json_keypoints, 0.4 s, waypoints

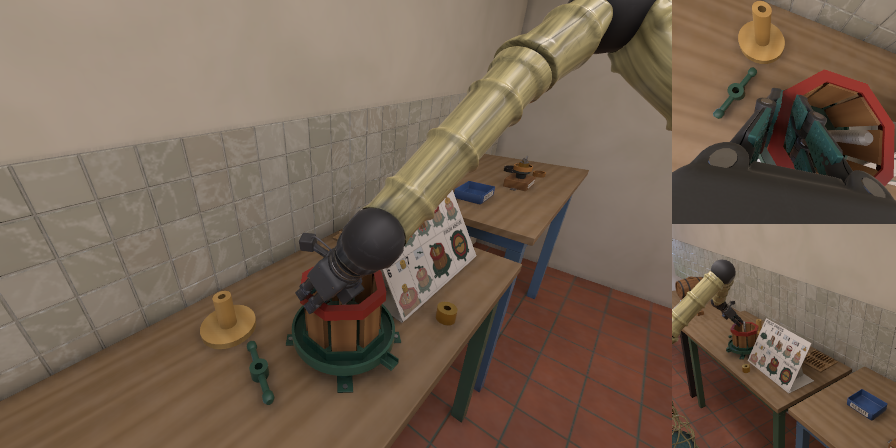R 702 161 179, 61 8 -79, 13 -99 0, 17. Base. Camera 301 409 575, 71 -54 -45, -62 -78 -2
{"arm": {"points": [628.7, 151.9, 274.3, 699.2, 179.3, 179.4, 703.9, 142.8, 179.5]}, "base": [0.0, 0.0, 0.000]}

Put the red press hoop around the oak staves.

{"arm": {"points": [629.5, 151.3, 270.2, 698.3, 186.5, 174.8, 705.1, 134.9, 174.8]}}
